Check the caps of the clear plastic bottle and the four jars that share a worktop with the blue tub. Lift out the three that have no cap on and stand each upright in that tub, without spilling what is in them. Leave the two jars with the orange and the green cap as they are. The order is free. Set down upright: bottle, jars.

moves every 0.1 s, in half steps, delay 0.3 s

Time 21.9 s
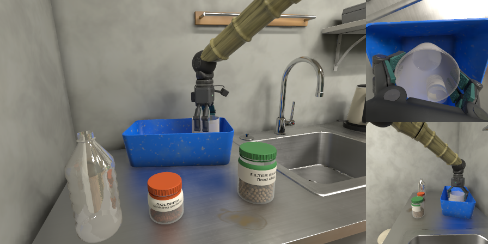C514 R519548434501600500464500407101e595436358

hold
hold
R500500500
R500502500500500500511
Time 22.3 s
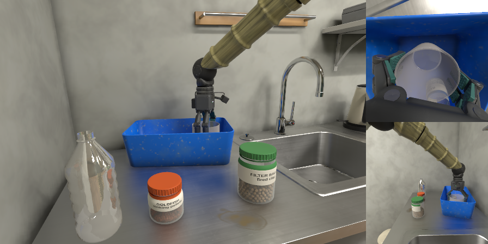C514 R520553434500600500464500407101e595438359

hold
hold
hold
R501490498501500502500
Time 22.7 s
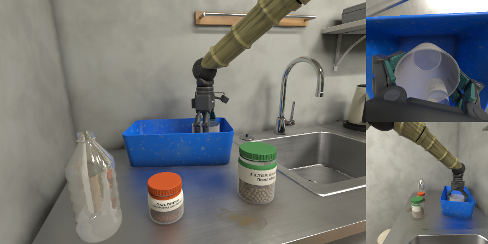C514 R520553434500600500464500407104e595438359

R499472498
R496452493501500504500
R490436480504498505500
R478432458505496511500
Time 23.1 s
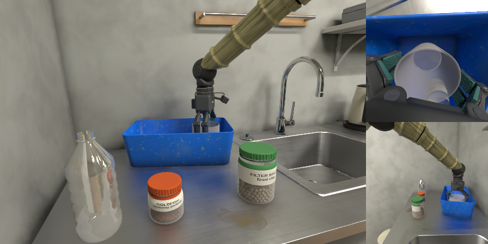C514 R520553434500600500464500407112e595437359

R463444431507496517500
R451460414508494521500
R447470407509494525500
R445470405507492527500
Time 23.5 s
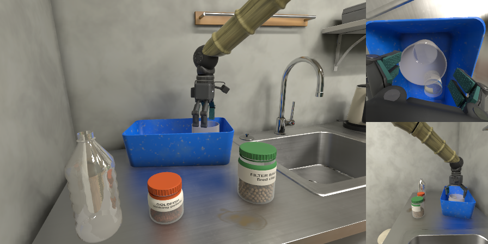C514 R517541430495600502466500406112e598428355

R447470405508492529500
R446468403508492531500
R444468403508492531500
R445468405507492531500
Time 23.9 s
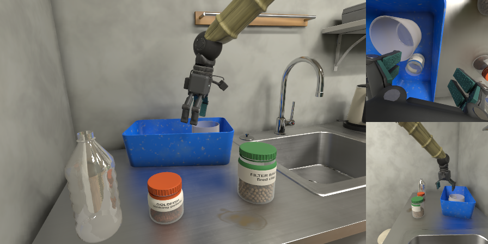C514 R506534410477597508470501405112e602414345

R445470405507492533500
R445470405507492533500
R445470405505490532500
R447470405505490532500
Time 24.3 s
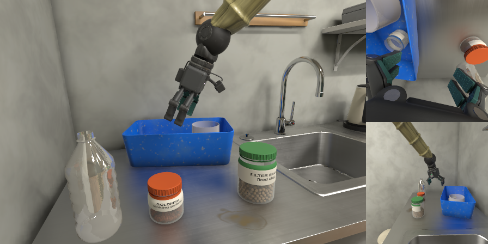C514 R494527390455589512476501403112e606404338

R447470407505492532500
R447468405504492530500
R444468403504492530500
R444472410504492528500
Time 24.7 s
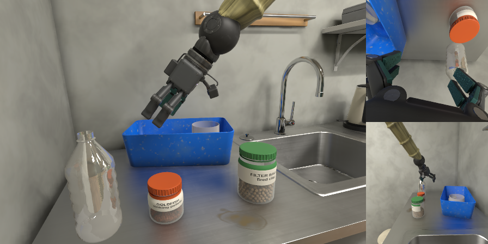C514 R482521369435575513482501402112e610401336

R446482424502494522500
R449490442501496518500
R456504469502496514500
R468510488500496508500e483534528
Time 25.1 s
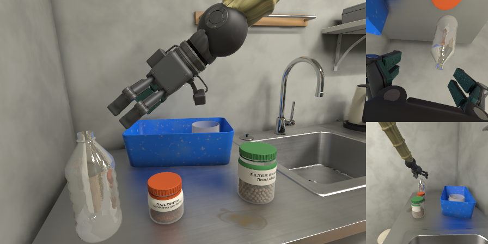C514 R471514349420559511487501401112e608401335

R483508498499498504500e492524525
R494502502e499510513
hold
hold
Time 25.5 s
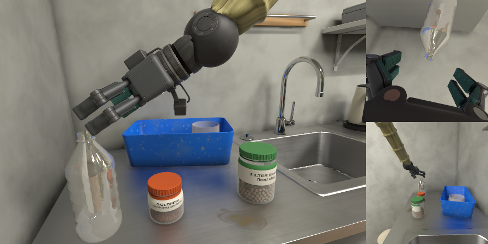C514 R461514340414551509489500401112e603406336

hold
hold
hold
hold
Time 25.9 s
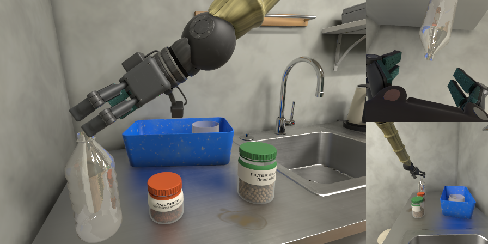C514 R460514340414550509490500401112e603407338

R502500499
R502500501
hold
hold
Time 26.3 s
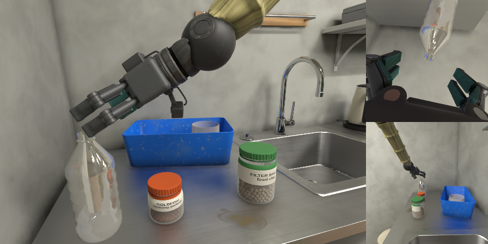C514 R460514341414550509490500401112e603407338

hold
R485506500500500500460
R471512500500500500460
R459522501500500500460
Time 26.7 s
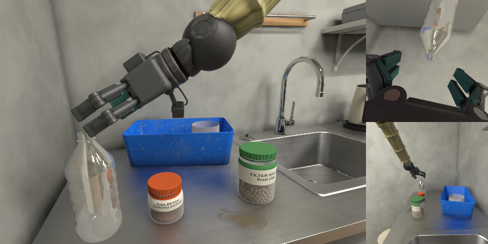C514 R461514341414550509490500401112e603407338

R455524502500500500460
R463522502500500500478
R474514503
R486508502
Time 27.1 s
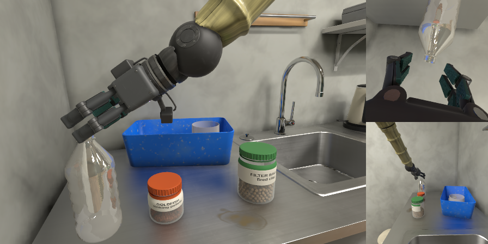C514 R454518341414550509490500401071e598411337

hold
hold
hold
R500500500500500500467
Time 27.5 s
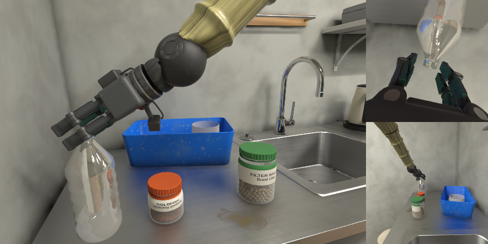C514 R449521342414550509490500401056e593416337

hold
hold
hold
hold
hold
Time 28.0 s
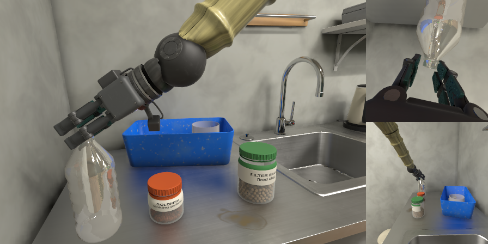C514 R449521342414550509490500401029e593416337

R500490500
R500474500
R501450502
R502424508
R505408519
R507400533
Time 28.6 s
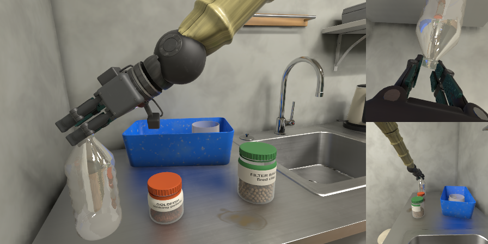C514 R449518342414550509490500401029e594415336

R509406554
R511418572
R513434586
R516450597
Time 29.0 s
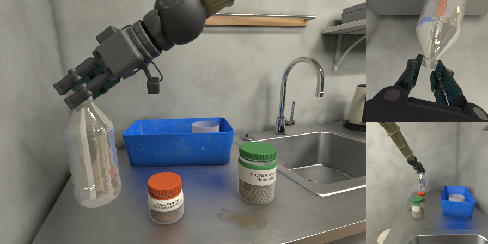C514 R450500346414550509490500401029e601406334

R516468603
R517484607501500502500
R518494611
R518498611
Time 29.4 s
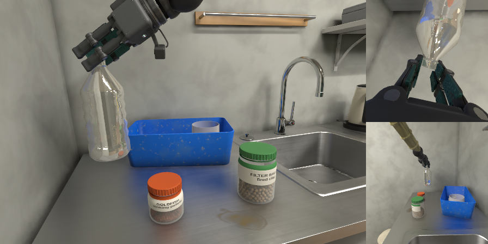C514 R453485364414550509489500401029e610404342

R518498609
R518500609
R517500607
R518498609
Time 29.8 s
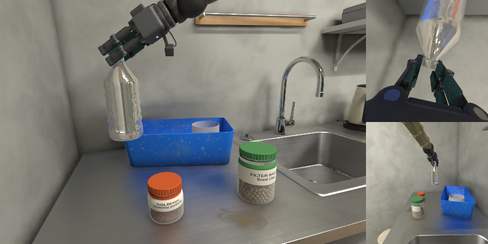C514 R456483388414550509490500401029e617412357

R518498609
R518498609
R516498603
R515500591
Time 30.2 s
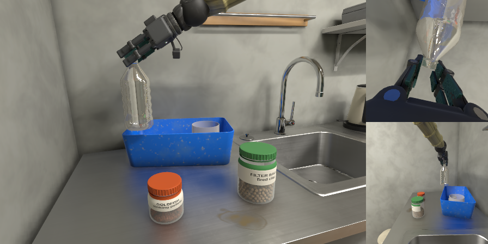C514 R460483411414550509490500401029e621424369

R512500573
R509498554
R507496531
R503496512
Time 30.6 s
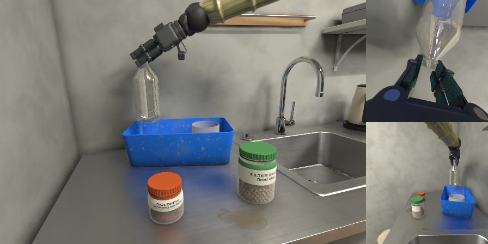C514 R464483434414550509490500401029e622436378

hold
hold
hold
hold
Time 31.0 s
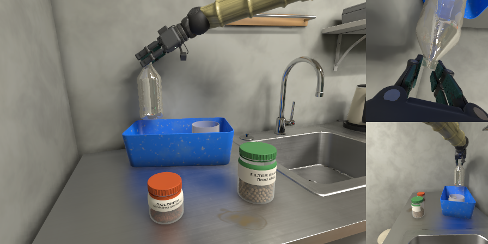C514 R466483442414550509489500401029e621440380

hold
R497498497
hold
hold
hold
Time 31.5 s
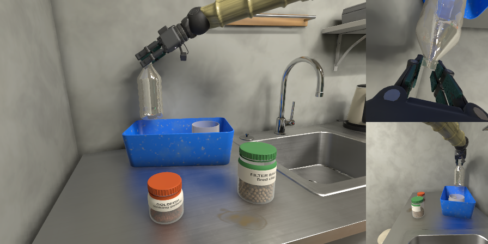C514 R466483442414550509489500401029e621440380

hold
R501516498
R499538498
R499568498
R500588500
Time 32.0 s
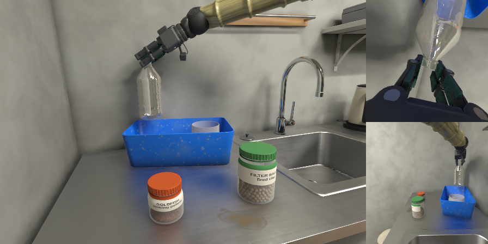C514 R465483442414550509489500401029e620441379

R500598500
R499596498
R499582498
R499564498
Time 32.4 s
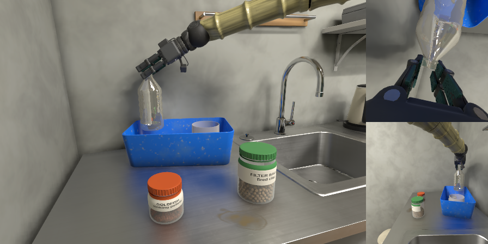C514 R465497442414550509489500401029e621446382

R501548498
R501534498
R501516498
R499506498
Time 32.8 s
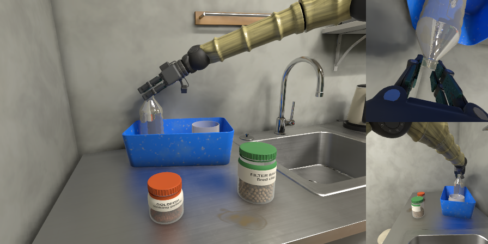C514 R465515442414550509489500401029e620456386

hold
hold
hold
hold
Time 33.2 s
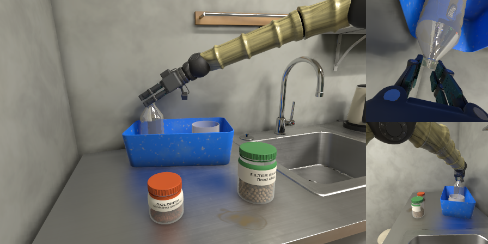C514 R465520442414550509489500401029e620459387

hold
R501498498
R502498499
hold
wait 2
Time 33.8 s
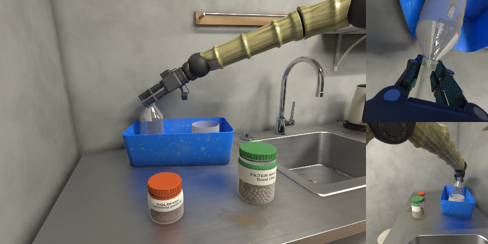C514 R465520442414550509489500401029e620459387

R499498498500500500540
R499498498500500500540
R499498498500500500540
R499498498500500500534
hold
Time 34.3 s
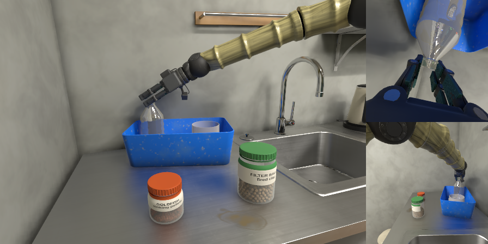C514 R465520442414550509489500401031e620459387

hold
R501500498
hold
R501490498
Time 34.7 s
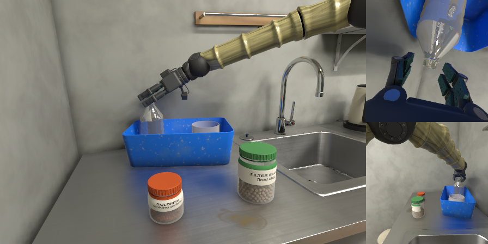C514 R465520442414550509489500401072e620459387

R501474498
R509456489
R521440480
R540436466
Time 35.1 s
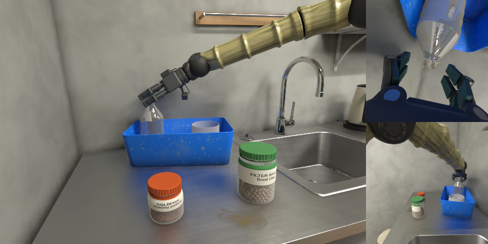C514 R465519442414550509489500401084e621459387

R561450450
R573468441
R576478438
R573484441
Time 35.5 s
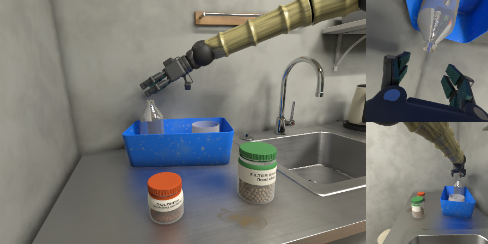C514 R470508439414550509489500401084e627448386

R564488447499498498500
R550490457
R535492468
R521496480
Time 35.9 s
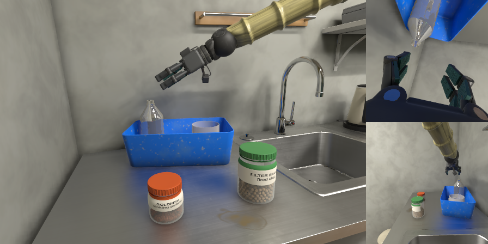C514 R486503426414549510489500401084e644433386

R510498491
hold
R499500498
hold
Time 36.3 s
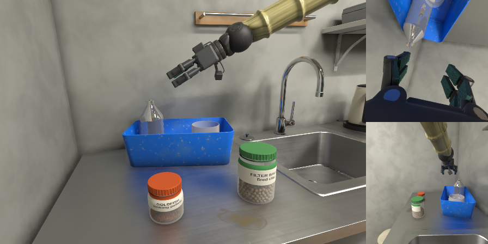C514 R494501419414550509489500401084e652427384

hold
hold
hold
hold
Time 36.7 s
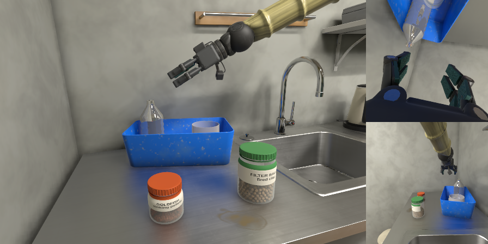C514 R495501419414550509490500401084e653427384

hold
hold
hold
hold
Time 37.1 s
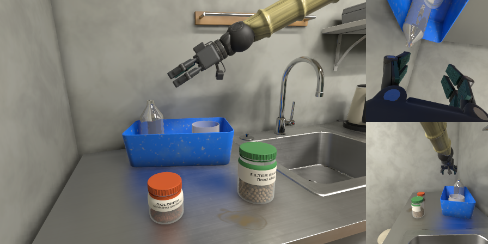C514 R495501419414550509490500401084e653427384

hold
hold
hold
hold
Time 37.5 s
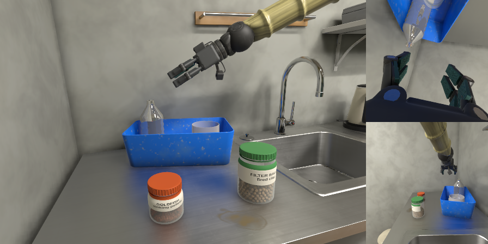C514 R495501419414550509490500401084e652427384

done
